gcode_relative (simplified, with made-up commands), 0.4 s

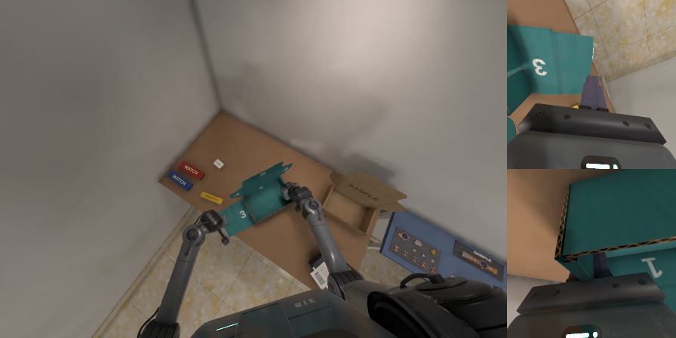R 417 -243 23, 45 11 -89, -24 97 0, 14. L 304 131 68, 0 0 -100, -14 99 0, 0. Base. Camera 214 -14 969, 35 -9 -93, -24 -97 0

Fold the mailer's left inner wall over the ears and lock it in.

T1 G91 G1 X0.0 Y0.0 Z0.0 A0.0 B0.0 C0.0 S12.4
T2 G91 G1 X-2.6 Y13.0 Z-21.3 A-0.1 B0.1 C4.8 S0.4
